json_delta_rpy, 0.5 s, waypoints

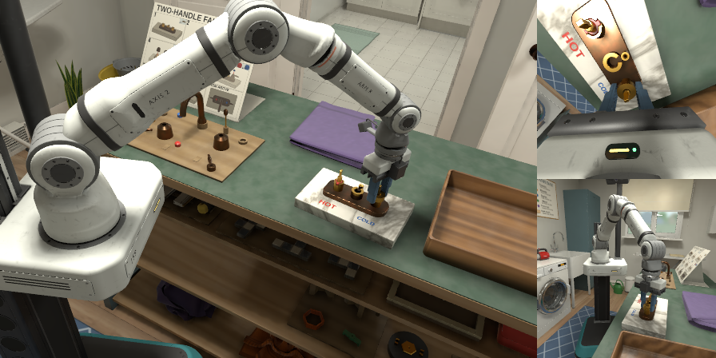R 677 232 74, 0 0 -100, 74 68 0, 32. Base. Camera 461 -622 753, -5 79 -61, 99 10 6

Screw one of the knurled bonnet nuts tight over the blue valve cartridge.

{"arm": {"position": {"x": -0.4, "y": -1.2, "z": 0.1}, "rotation": {"roll": 0.1, "pitch": 0.1, "yaw": -63.4}, "grip": 0.00}, "base": {"forward": 0.2, "left": 0.0, "turn_left": 0.0}}
